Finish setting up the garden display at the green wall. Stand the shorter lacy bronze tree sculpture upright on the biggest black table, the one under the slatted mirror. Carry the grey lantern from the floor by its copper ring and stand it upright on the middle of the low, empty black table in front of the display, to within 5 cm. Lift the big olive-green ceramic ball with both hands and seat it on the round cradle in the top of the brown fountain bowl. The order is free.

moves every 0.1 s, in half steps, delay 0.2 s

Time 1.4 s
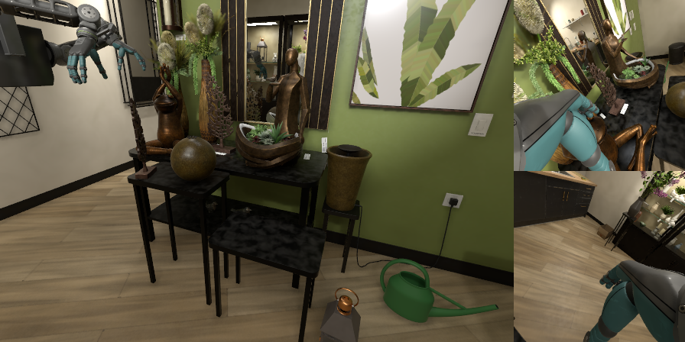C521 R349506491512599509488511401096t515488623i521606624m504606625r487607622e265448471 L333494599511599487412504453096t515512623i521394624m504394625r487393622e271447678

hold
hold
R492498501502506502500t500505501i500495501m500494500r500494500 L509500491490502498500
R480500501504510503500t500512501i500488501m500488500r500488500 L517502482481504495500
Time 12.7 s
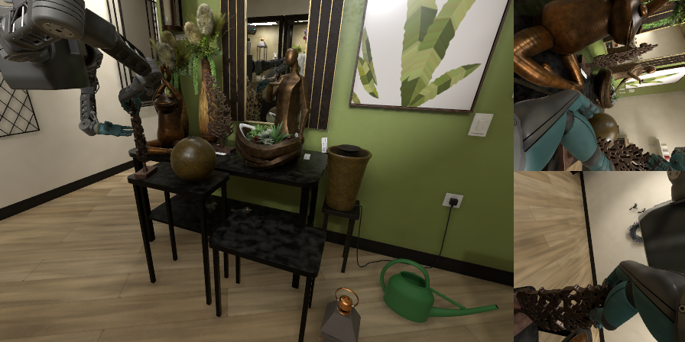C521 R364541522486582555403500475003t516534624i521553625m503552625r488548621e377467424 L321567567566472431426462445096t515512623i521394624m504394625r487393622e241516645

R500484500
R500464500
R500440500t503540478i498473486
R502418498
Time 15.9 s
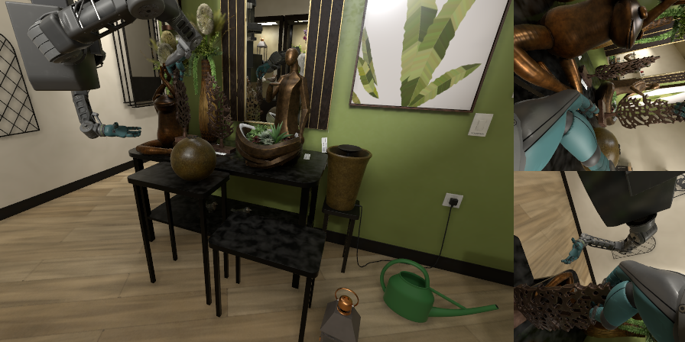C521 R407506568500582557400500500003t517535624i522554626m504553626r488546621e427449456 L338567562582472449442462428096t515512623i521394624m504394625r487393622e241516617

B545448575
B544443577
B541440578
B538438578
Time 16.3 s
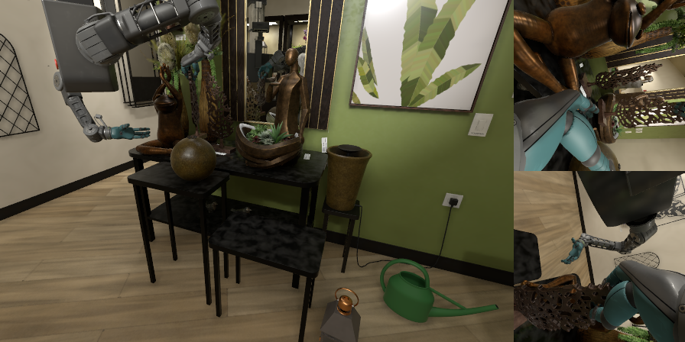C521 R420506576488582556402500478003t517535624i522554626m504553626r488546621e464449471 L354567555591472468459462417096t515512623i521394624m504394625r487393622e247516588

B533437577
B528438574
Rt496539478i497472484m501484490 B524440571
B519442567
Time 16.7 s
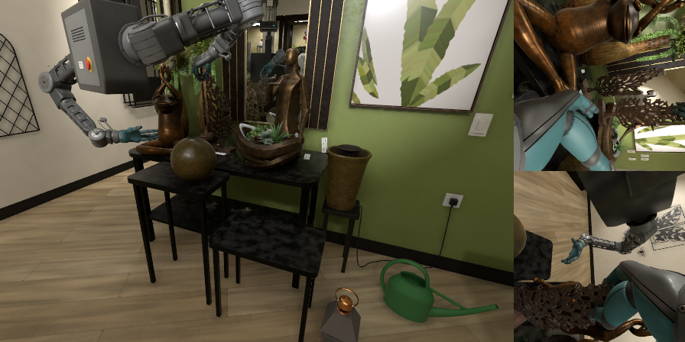C521 R430506580475582551410500457003t517535624i522554626m504553626r488546621e496449488 L371567545595472490479462410096t515512623i521394624m504394625r487393622e259516552

R500494502502500500500 B514446563
B511451557
B508457550
B505464543
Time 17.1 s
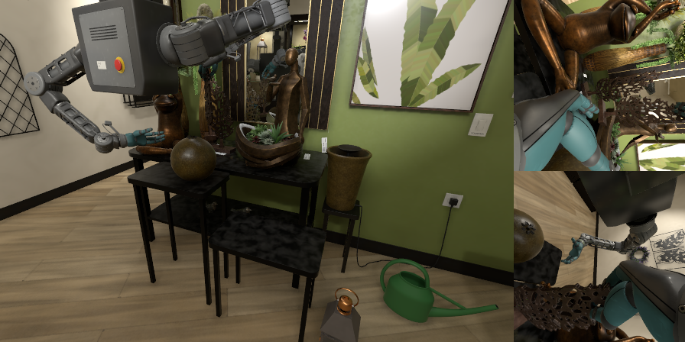C521 R435506580466582546420500441003t516535624i521554625m504552626r488546621e518449502 L383567535596472508497462408096t515512623i521394624m504394625r487393622e272516521

B502471535
R498496500 B501478527
B501485519
B500492510
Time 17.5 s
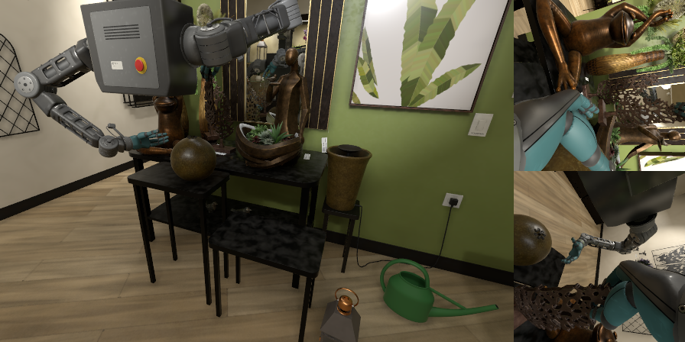C521 R436506579461582542427500432003t516535624i521554625m504553626r488547621e527449511 L390567528594472518507462408096t515512623i521394624m504394625r487393622e281516503

hold
hold
hold
hold
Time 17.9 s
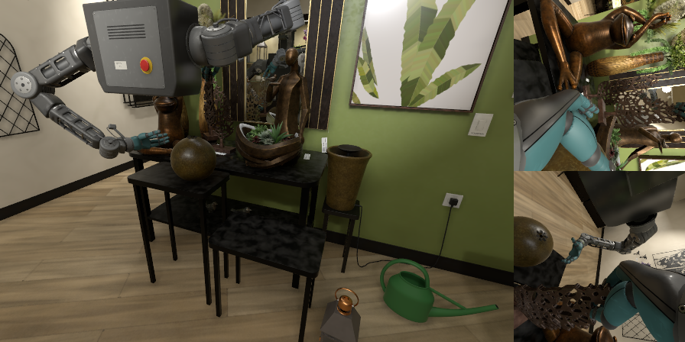C521 R436506579460582541428500431003t516535624i521554625m504553626r488547621e528449512 L391567528594472520508462408096t515512623i521394624m504394625r487393622e282516500

hold
hold
hold
R498512502
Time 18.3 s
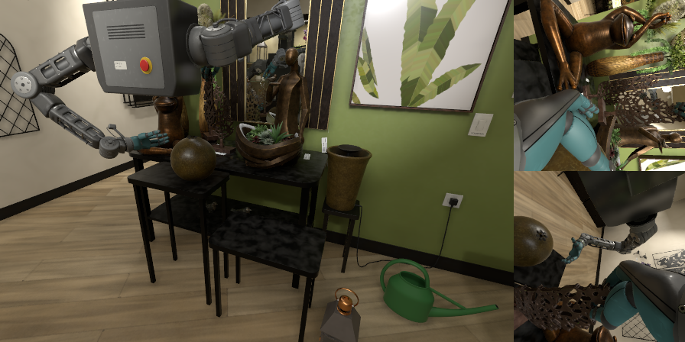C521 R436506579460582542428500431003t516535624i521554625m504553626r488546621e528449512 L391567528594472520508462408096t515512623i521394624m504394625r487393622e282516500

R493530503
R491552505t496538479i497471483m502483489
R491564507
R493570503
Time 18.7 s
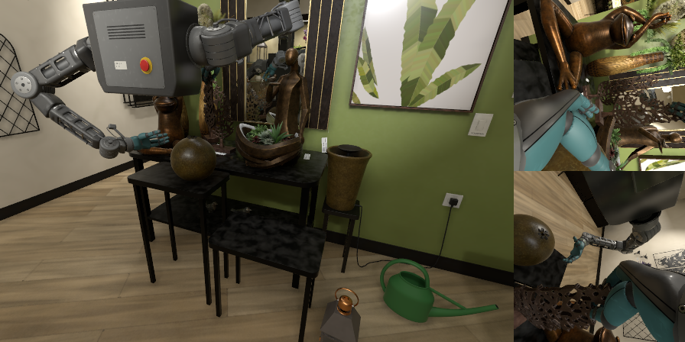C521 R435513580460582542428500431003t516535624i521554625m504552626r488547622e528452514 L391567528594472520508462408096t515512623i521394624m504394625r487393622e282516500

R498568502
R500564500
R502558500
R502542500
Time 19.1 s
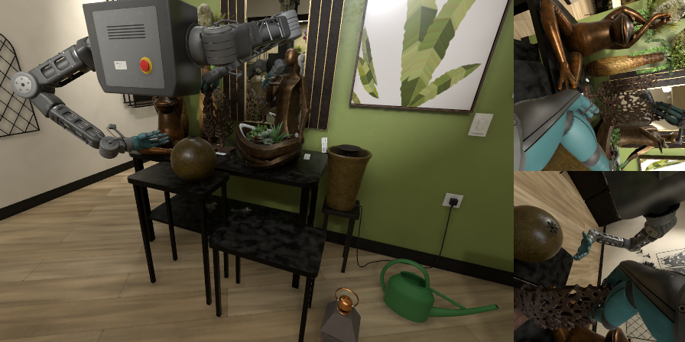C521 R434528580460582541428500431004t516534624i522554625m503552625r488546621e527460518 L391567528594472520508462408096t515512623i521394624m504394625r487393622e282516500

R502530500
R502520500
R504516499
R511510496501500504500
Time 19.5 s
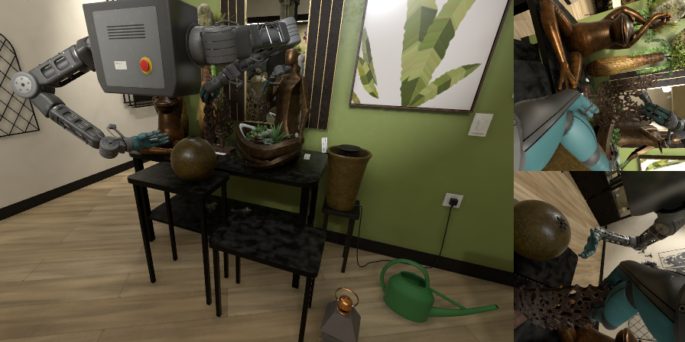C521 R434537580460582542428500431004t516534624i522554625m503552625r488547621e527464520 L391567528594472520508462408096t515512623i521394624m504394625r487393622e282516500

R517506495503500507500
R513504496
Ri497473484r500499499
hold
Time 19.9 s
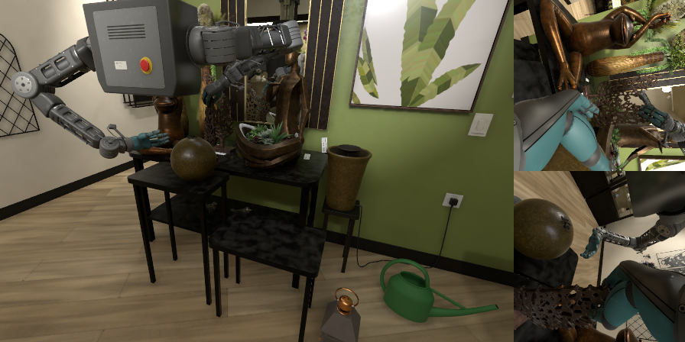C521 R437538579458580543428499431004t516534624i522553625m503552625r488546621e530467517 L391567528594472520508462408096t515512623i521394624m504394625r487393622e282516500

hold
R500506502t498530487i498479489m502487492
Rt498511497i499493497m501495498r500499500
R498504500t500499500i500501500m500501500r500501500
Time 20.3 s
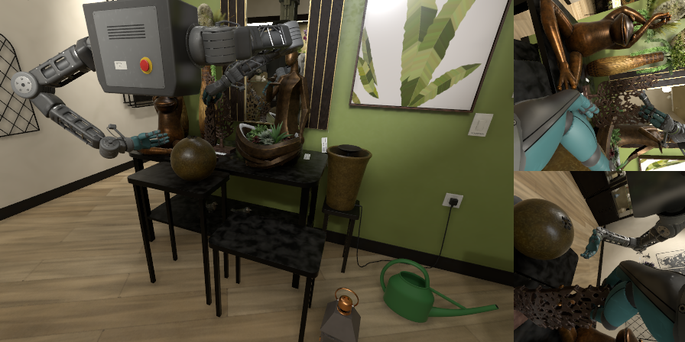C521 R437538580458580543428499431004t515534624i521553625m503552625r488547621e530467517 L391567528594472520508462408096t515512623i521394624m504394625r487393622e282516500

Rt500498499i501504500m502504500r500503500
Rt500496499i501505500m500505500r500505500
Rt500491500i500514500m501514500r500517500
Rt500491500i500511500r500514500
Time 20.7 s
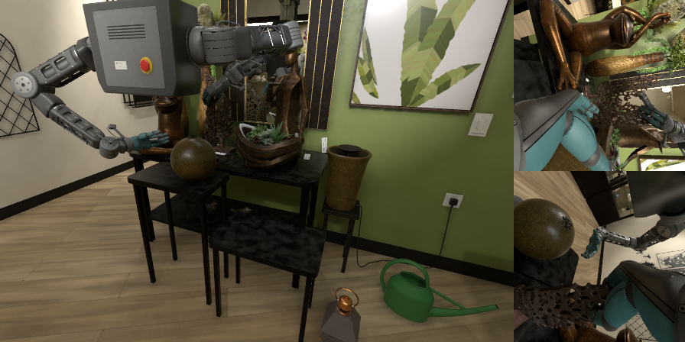C521 R437539580458580543428499431011t515530624i522556625m503555625r488549621e530467518 L391567528594472520508462408096t515512623i521394624m504394625r487393622e282516500

Rt500496500
Rt500501500r500507500
Rt500503500
R502498500t500496500i499507500m500507500r500511500
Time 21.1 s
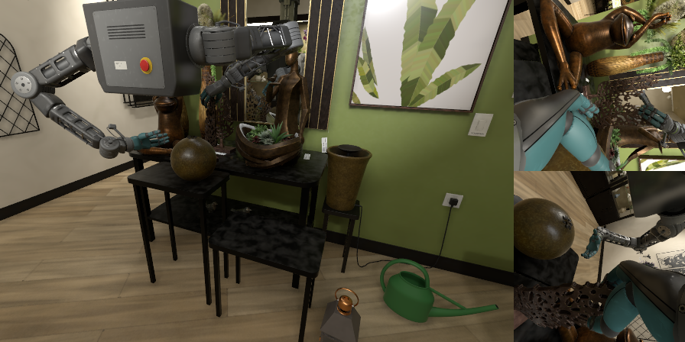C521 R436539580458580543428499431029t515524624i522567625m504567625r488564621e530467518 L391567528594472520508462408096t515512623i521394624m504394625r487393622e282516500

R507488493t500483500i499519500m500519500r500520500
R512474488t500475500i500526500m500524500r500521501
R517466482i500520500m500520500r500518501
R517462481r500512500e514472474
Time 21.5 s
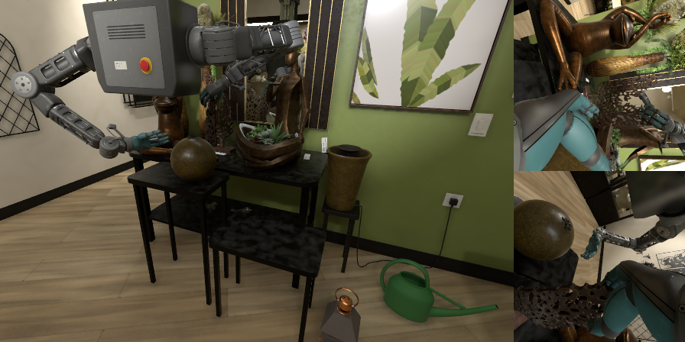C521 R438536578458580543428499431058t515511624i521584625m504584625r487583622e531465516 L391567528594472520508462408096t515512623i521394624m504394625r487393622e282516500

R520456479t500496500
R524446478r500503499
R531430471
R534418465498500502500t500495500i500505500m500505500r500505500
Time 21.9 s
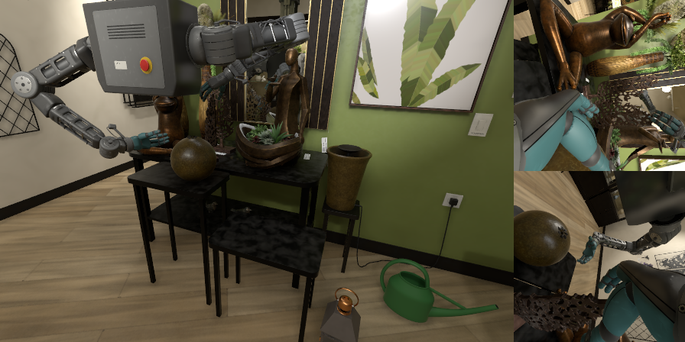C521 R442527574458580543428499431080t515499624i521594625m504594625r487595622e535460509 L391567528594472520508462408096t515512623i521394624m504394625r487393622e282516500

R533422459491504507500t500488499i500509500m500512500r500512500
R529438456486506514500
R520466463479510519500i500507499
R513494470474512522500
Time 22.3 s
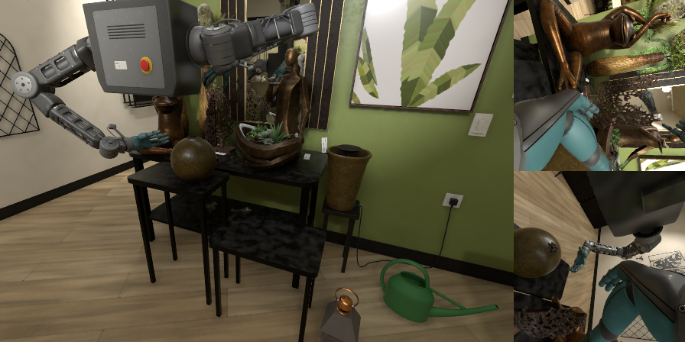C521 R449511565455580540426492433096t515489623i521603625m504604626r487605622e541456496 L391567528594472520508462408096t515512623i521394624m504394625r487393622e282516500

R506512475474512524500
R504516474474512524500
R504518474474512522500
R506518475474512522500e511530480
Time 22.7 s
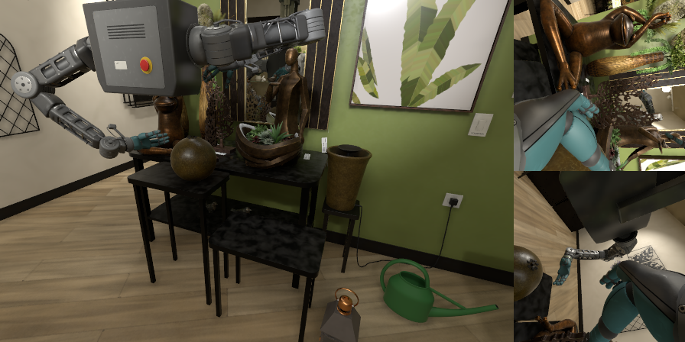C521 R451512559445578529424467444096t515488623i521606624m504606625r487606622e545463490 L391567528594472520508462408096t515512623i521394624m504394625r487393622e282516500

R504520476474512524500e512528478
R504520474474514524500
R504520474474514524500
R504522474474512522500
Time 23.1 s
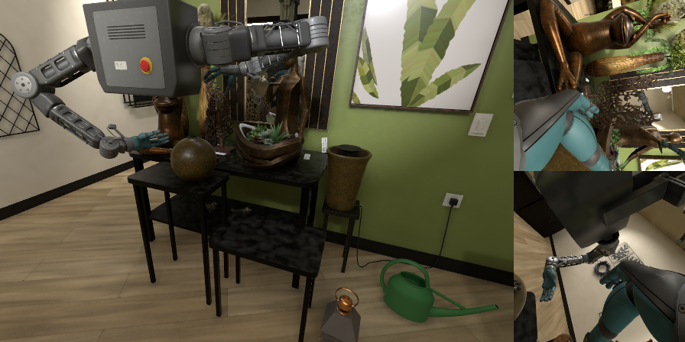C521 R451515553434573520427445460096t515488623i521606624m504606625r487606622e548470485 L391567528594472520508462408096t515512623i521394624m504394625r487393622e282516500

R504524474474512522500
R504524474474512524500
R504524474474512524500
R504524474474512522500
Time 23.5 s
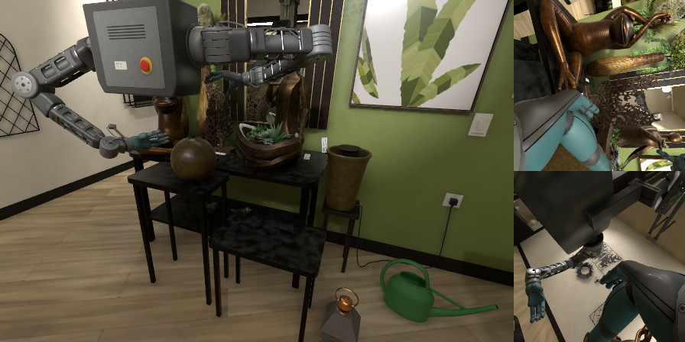C521 R452520547424564513435427479096t515488623i521606624m504606625r487606622e550477479 L391567528594472520508462408096t515512623i521394624m504394625r487393622e282516500

R504526474474514522500
R504528474474514524500
R504528472474512524500
R502528472474512522500
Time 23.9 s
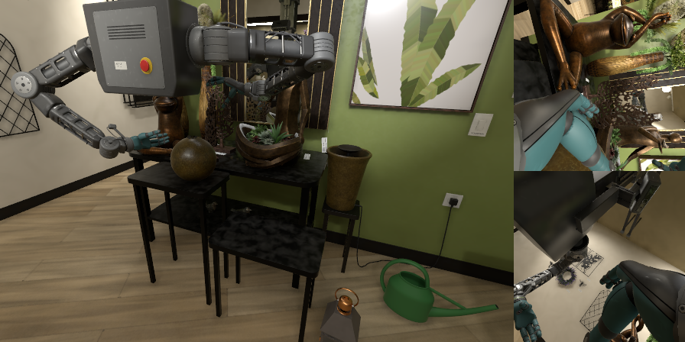C521 R452525542415552510448415500096t515488623i521606624m504606625r487606622e551484473 L391567528594472520508462408096t515512623i521394624m504394625r487393622e282516500

R502530472474512522500
R502532472474512524500
R504532472474514524500
R504532474474514522500
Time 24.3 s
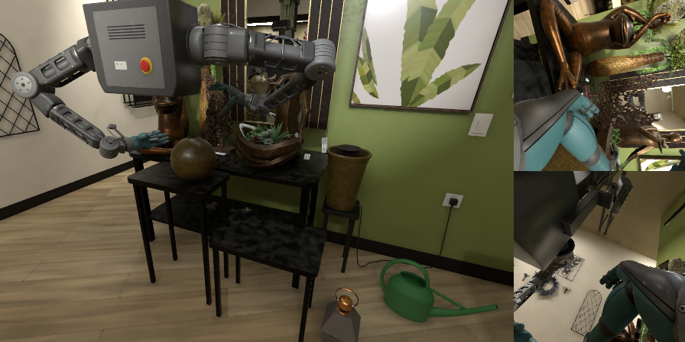C521 R453530536408539509464409522096t515488623i521606624m504606625r487606622e551489468 L391567528594472520508462408096t515512623i521394624m504394625r487393622e282516500

R502532472474512522500e498516488
R502534472474512524500
R502534472474512524500
R502534472474512522500
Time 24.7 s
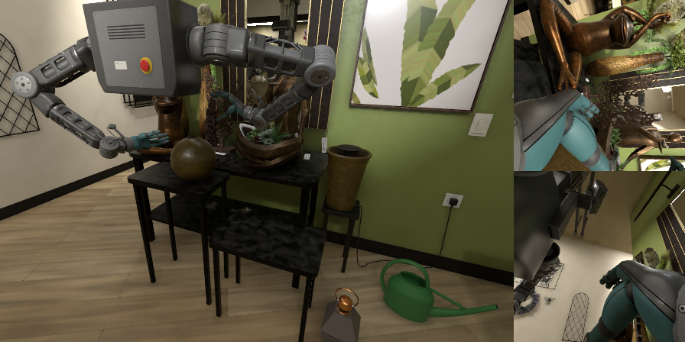C521 R454538529403522512485412544096t515488623i521606624m504606625r487606622e550494464 L391567528594472520508462408096t515512623i521394624m504394625r487393622e282516500

R502534472474514522500e493530481
R502538472474514522500e491534480
R501538470474512522500e494526489
R501538470474512522500
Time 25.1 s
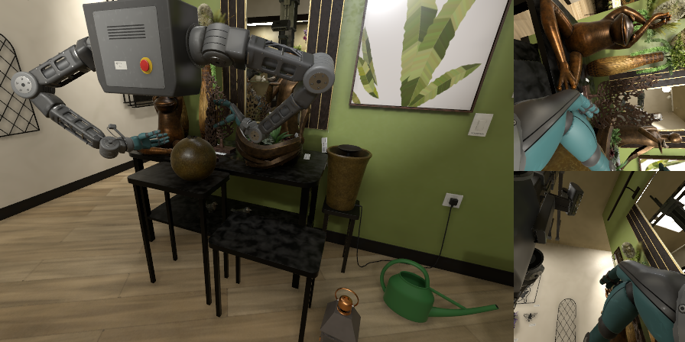C521 R454544524402511518502420559096t515488623i521606624m504606625r487606622e549500461 L391567528594472520508462408096t515512623i521394624m504394625r487393622e282516500

R501538472474512524500
R501538470474514524500
R501540470474514522500e487534482
R501540470474512522500
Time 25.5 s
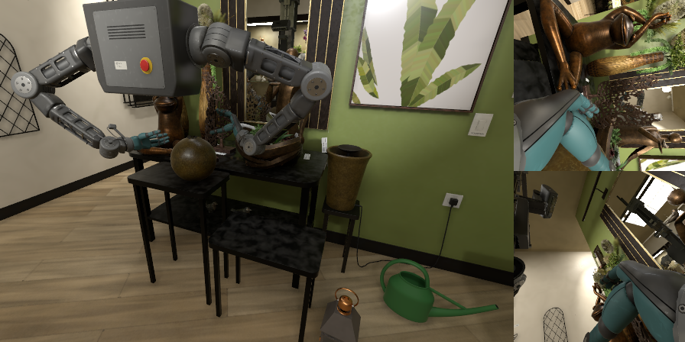C521 R454551518404498526521435573096t515488623i521606624m504606625r487606622e547506460 L391567528594472520508462408096t515512623i521394624m504394625r487393622e282516500

R501540470474512522500
R501540472474512524500
R501542472474512524500
R501542470474514522500
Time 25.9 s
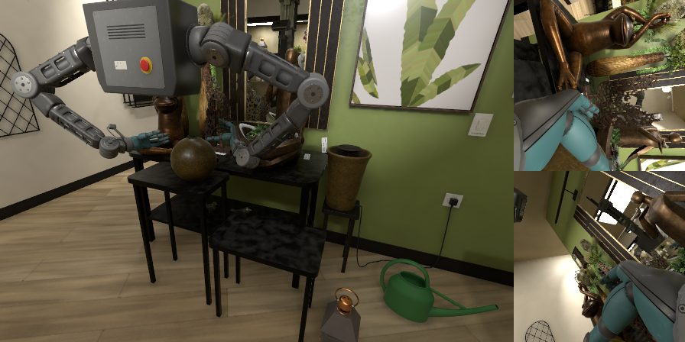C521 R455559513408488537538455581096t515488623i521606624m504606625r487606622e544513458 L391567528594472520508462408096t515512623i521394624m504394625r487393622e282516500

R501542470474514522500
R501544470474512522500
R501544472474512522500
R501542472474512522500e479530478
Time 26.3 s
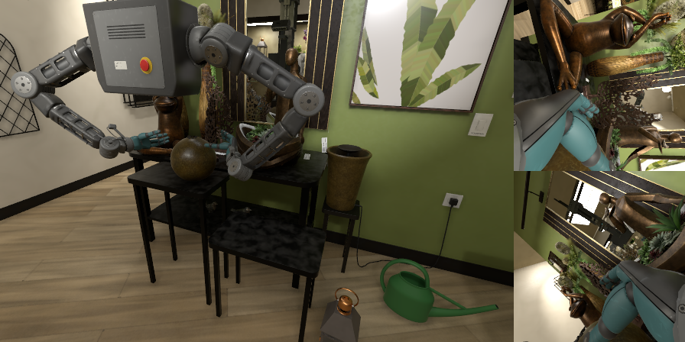C521 R455568507415481548552478583096t515488623i521606624m504606625r487606622e541520456 L391567528594472520508462408096t515512623i521394624m504394625r487393622e282516500

R500534478479510519500
R499524484486508512500
R499512494493504507500
R500504498
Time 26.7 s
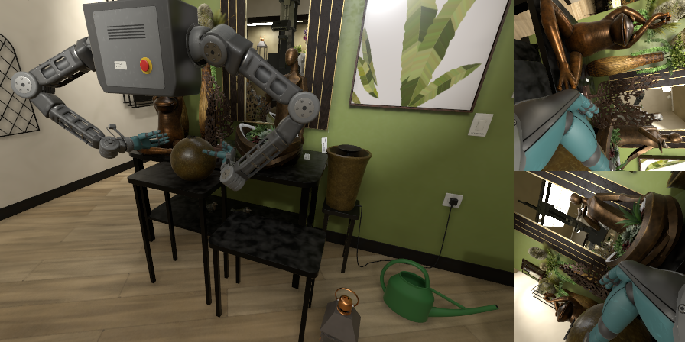C521 R455576502421478558559498580096t515488623i521606624m504606625r487606622e537525453 L391567528594472520508462408096t515512623i521394624m504394625r487393622e282516500

hold
hold
hold
hold
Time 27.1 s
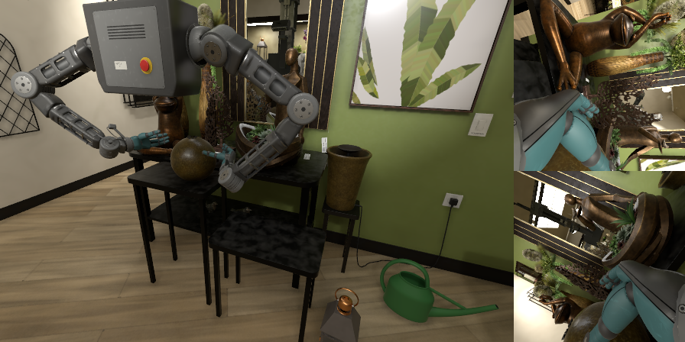C521 R456576502422478558560500580096t515488623i521606624m504606625r487606622e537525453 L391567528594472520508462408096t515512623i521394624m504394625r487393622e282516500

R500500502
R499500504
hold
hold
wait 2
